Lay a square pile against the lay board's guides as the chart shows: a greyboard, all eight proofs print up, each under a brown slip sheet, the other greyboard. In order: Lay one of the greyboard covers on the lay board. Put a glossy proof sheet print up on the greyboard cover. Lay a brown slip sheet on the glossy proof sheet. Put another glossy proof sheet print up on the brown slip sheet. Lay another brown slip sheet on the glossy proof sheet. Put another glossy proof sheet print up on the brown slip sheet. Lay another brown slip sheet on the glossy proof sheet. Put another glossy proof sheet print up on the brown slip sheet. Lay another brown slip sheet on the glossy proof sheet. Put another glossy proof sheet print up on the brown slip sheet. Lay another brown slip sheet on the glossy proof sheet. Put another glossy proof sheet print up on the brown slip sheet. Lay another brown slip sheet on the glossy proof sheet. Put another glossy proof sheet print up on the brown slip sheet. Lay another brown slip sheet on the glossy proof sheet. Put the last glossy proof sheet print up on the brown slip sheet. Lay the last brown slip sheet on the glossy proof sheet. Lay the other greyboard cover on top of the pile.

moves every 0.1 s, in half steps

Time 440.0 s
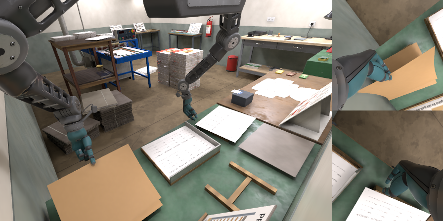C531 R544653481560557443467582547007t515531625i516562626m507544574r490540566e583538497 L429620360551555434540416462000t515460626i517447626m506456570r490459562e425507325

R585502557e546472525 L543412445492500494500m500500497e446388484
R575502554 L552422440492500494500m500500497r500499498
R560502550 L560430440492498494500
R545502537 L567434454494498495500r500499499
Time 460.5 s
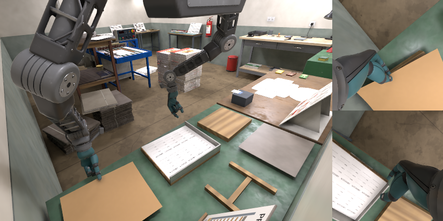C531 R519633463553560439461580545033t515514624i515580626m506544575r490540566e578540496 L425650365547557432539418458000t515464625i517449625m506456574r490460566e435530341

R607482518503500503500 L503438490t501489497i501506498m500500497r500500497
R607486508503500503500 L507420485
R610488502505500504500 L511406480t501489497i501506498m500500497r500500497
R610490492506500505500 L519402471497500497500t501487497i501507498m500500497r500500497
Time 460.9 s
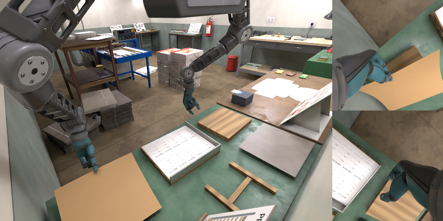C531 R542630465551563442458577548033t515514624i515580626m506544575r490540566e599530500 L427632362547557433539418458000t515463626i517449625m506456571r490460563e430518330

R610492489506500505500 L523404462494500495500m500500497
R608494485506500505500 L528408456492498494500m500500497r500499498
R608496483508502506500 L535412451491498495500m500500497r500499498e447396482
R609500478509502508500 L546422444491500495500
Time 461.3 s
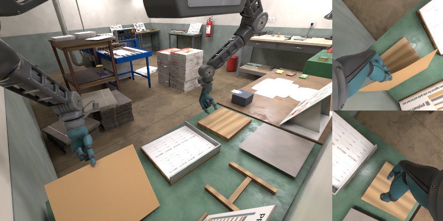C531 R565629462547569445455572552033t515514624i515580626m506544575r490540566e615518501 L434612352549552430537415462000t515461626i517447626m506456567r490459560e420497322

R608502475512500510500 L552430440494500495500
R608504470514500511500 L556436442494500495500
R606508466515500513500 L556438451495500496500
R605510464517500514500 L569442479t501489497e461444538
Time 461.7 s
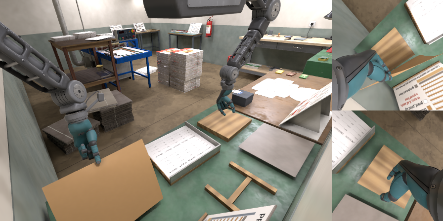C531 R588631456541578453449562559033t515514624i515580626m506544575r490540566e626507498 L447598341550548428534413465000t515461626i517447626m506456566r490459559e407475329

R603510460519500515500e531472471 L582448508
R594510458519500515500 L589464534
R576510461517500514500 L587476548
R557508469512500510500 L584486562
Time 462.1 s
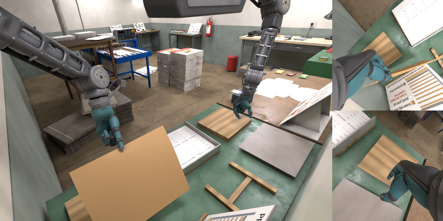C531 R607633447532587463443549566033t515514624i515580626m506544575r490540566e632503491 L465591349550548428534413465000t515461626i517447626m506456566r490459559e409477327

R537506481509500508500 L581496569e580604447
R518504491 L578500575
L576500578
L572500580502500501500
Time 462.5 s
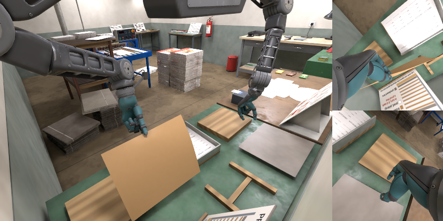C531 R610634446530589466442545567033t515514624i515580626m506544575r490540566e634503488 L482591366550548429534413465000t515461626i517447626m506456566r490459559e428501319

L569500580
L565500585502500501500
L560502588502502501500
L556502593
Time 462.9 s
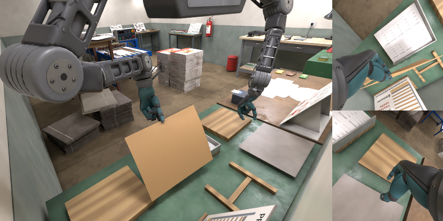C531 R610634446530589466442545567033t515514624i515580626m506544575r490540566e634503488 L496591385549550429535414464000t515461626i517447626m506456566r490459559e445523325

L550502593503500500500
L543502590504500501500
R500500500 L535502580
L525502564502500501500
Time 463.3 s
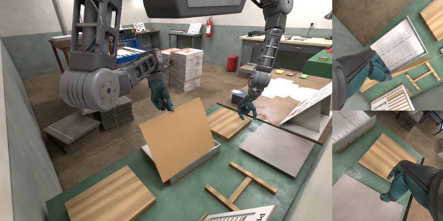C531 R610634446530589466442545567033t515514624i515580626m506544575r490540566e634503488 L504592403549552430536415462000t515461626i517447626m506456566r490459559e457538341

L514500543
L506500521
hold
hold
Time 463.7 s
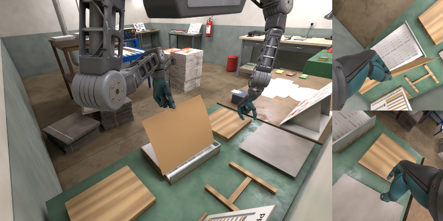C531 R610634446530589466442545567033t515514624i515580626m506544575r490540566e634503488 L505592408549552430536415462000t515461626i517447626m506456566r490459559e460542347

hold
Ri500501500 L500500500
Rt500495501i501507501m499500509
Rt500486501i504513501m498511531
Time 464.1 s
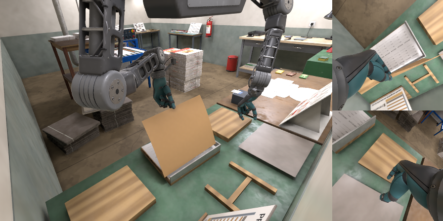C531 R610634446530589466442545567038t515511625i516584626m506543581r490540566e634503488 L505592407549552430536415462000t515461626i517447626m506456566r490459559e460542346

Rt500479499i505521499m499540546
Rt500480498i506519498m500553538
Ri505512498m502548518
Rm502527503
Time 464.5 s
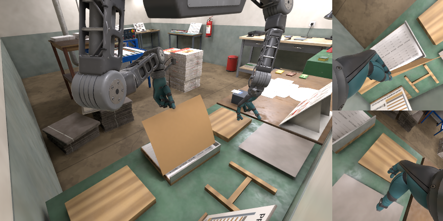C531 R610634446530589466442545567096t515488623i524606624m506602626r490540566e634503488 L505592407549552430536415462000t515461626i517447626m506456566r490459559e460542346

Rm501512499
hold
hold
hold
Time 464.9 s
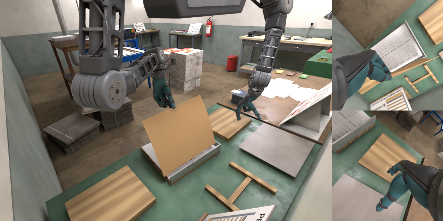C531 R610634446530589466442545567096t515488623i524605625m506606625r490540566e634503488 L505592407549552430536415462000t515461626i517447626m506456566r490459559e460542346

hold
hold
hold
hold
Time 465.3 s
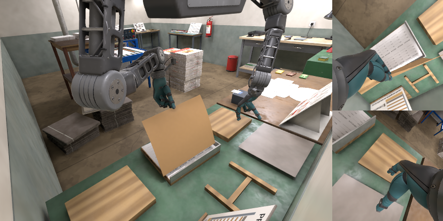C531 R610634446530589466442545567096t515488623i524605625m506606625r490540566e634503488 L505592407549552430536415462000t515461626i517447626m506456566r490459559e460542346

hold
hold
hold
hold
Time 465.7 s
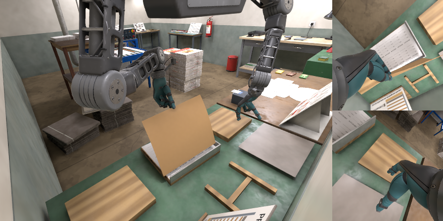C531 R610634446530589466442545567096t515488623i524605625m506606625r490540566e634503488 L505592407549552430536415462000t515461626i517447626m506456566r490459559e460542346

hold
hold
hold
hold
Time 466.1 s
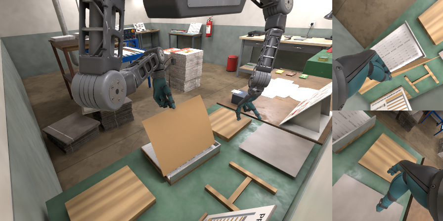C531 R610634446530589466442545567096t515488623i524605625m506606625r490540566e634503488 L505592407549552430536415462000t515461626i517447626m506456566r490459559e460542346

hold
hold
hold
hold
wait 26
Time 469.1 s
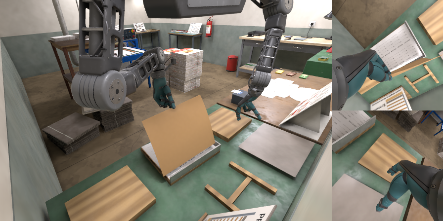C531 R610634446530589466442545567096t515488623i524605625m506606625r490540566e634503488 L505592407549552430536415462000t515461626i517447626m506456566r490459559e460542346

R512504489t500512501i500492501m500493500 L510508503505498504500
R526510478500498500500t500517501i500487501m500488500 L522514508508498506500
R541522463t500515501m500488500 L531514513506500505500
R546536460500498500500t500510500i500495498m500488500 L532512518
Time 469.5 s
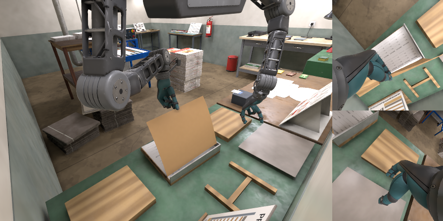C531 R616637440530589466441545567073t515505624i524592626m506594625r490540566e634505484 L510595410547556432539418459000t515461626i517447626m506456566r490459559e462542347

R535546467500498500500t500506500i500493499m500489500 L528514520
R518550481t500506500i500501500m500499500 L516520521
R507544495t500508500i500499500m500499500r500500497 L486534535
R500534500t500501500i500499500m500499500r499500500 L461548551
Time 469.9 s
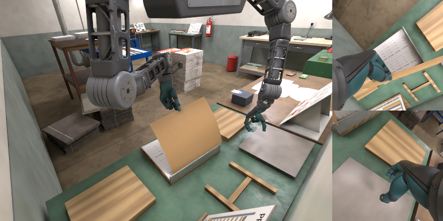C531 R620647437531589466440545566061t515513624i524589626m506588625r490540564e632512476 L510601416547556432539418459000t515461626i517447626m506456566r490459559e465545353

R499518502t500503500i500495500m500495500r500500499 L449556559501500498500
R500506500t500496500m500497500r500500502 L449562562
Ri500497500 L454572558
L461580553
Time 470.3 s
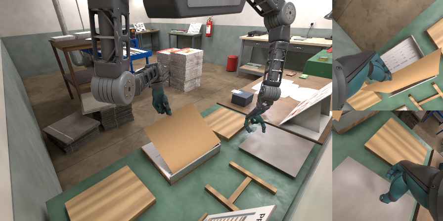C531 R620648437531589467440545566060t515510624i524585626m506585625r490540566e631513475 L500615429547556432538417459000t515461626i517447626m506456566r490459559e462548364

L468588541
L475594534
L481594526
R500500500 L486588520502498501500
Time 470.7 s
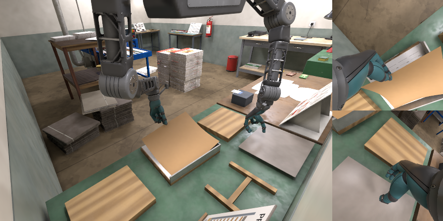C531 R620648437531589467440545566060t515509624i524584626m506585625r490540566e631513475 L495635435547556432538417459000t515461626i517447626m506456566r490459559e463549376

L494574511
L500558503
L504544501
L504532498
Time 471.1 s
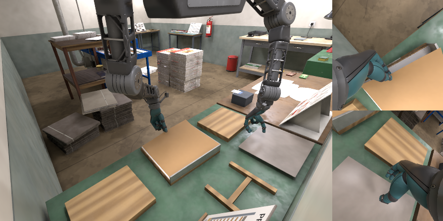C531 R620648437531589467440545566060t515509624i524584626m506585625r490540566e631513475 L495647436547556432539417459000t515461626i517447626m506456566r490459559e465549384

L503518500
hold
L501502498
hold
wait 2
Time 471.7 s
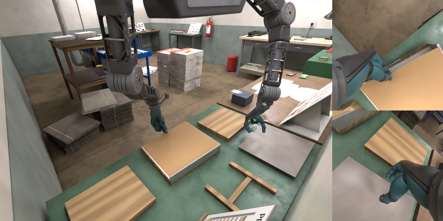C531 R620648437531589467440545566060t515509624i524584626m506585625r490540566e631513475 L495649436547557432539418458000t515461626i517447626m506456566r490459559e466549385

R498514499t500506500i500495500m500494500 L500496497
R498526499t500502500i500499500m500499500 L500494497t500493498i500505498m500500502r500500501
R496530499t500506500i500498500m500497500r500500498 L498496499t500501498i499498499m500500505r500501504
R499524502498498499500i500495500m500495500r500499500 L497498503t501506499i499493500m500500506r500501506
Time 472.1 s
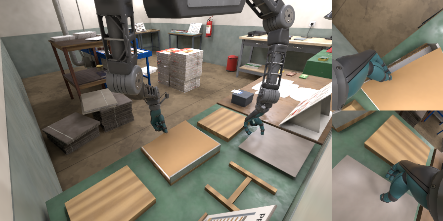C531 R620653437531589467440545566054t515513624i524582626m506582625r490540566e630517472 L495648436547557432539418459000t514460625i516446626m506456568r490459561e466549385

R500516500492498494500t500504500i500495500r500500501 L495498509t501507499i499494499m500500506r500501505
R500506500485500487500t500504500i500495500m500495500r500500501e489506522 L491500514i499494500r500500503
R501500498481500485500t500504500i500495500m500496500 L488500521i500498500
R504500495480500483500t500501500i500499500m500499500 L484498526
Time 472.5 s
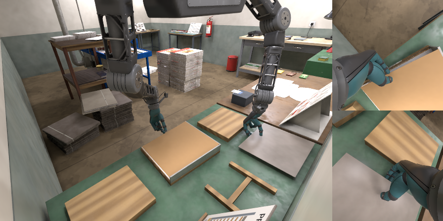C531 R620655437537583459444556561042t515518624i524575626m506575625r490540566e627518476 L493648439547556432539418459004t515467624i516440625m506456574r490460566e465549387

R506498489480500483500t500505499i500496499m500496499r500500498 L484498526
R506498492481500482500t500499500i500499500m500499500r500501500 L484500523
R509498492481500482500t500504500i500497500m500498500r500500499 L487500515
R506500492481500485500t500499500i500501500m500501500r500500501 L494500508
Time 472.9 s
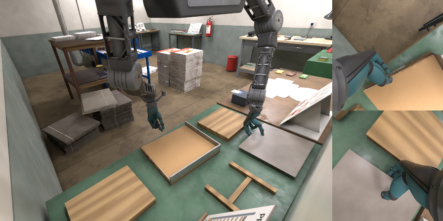C531 R622654434547571448452570553037t515520624i524573625m506572625r490540566e623520483 L490648443547557432539418459004t515467624i516440626m506456574r490460566e464548392

R506500492488500490500 L497500503
hold
Rm500503501
Ri500499500m500503501
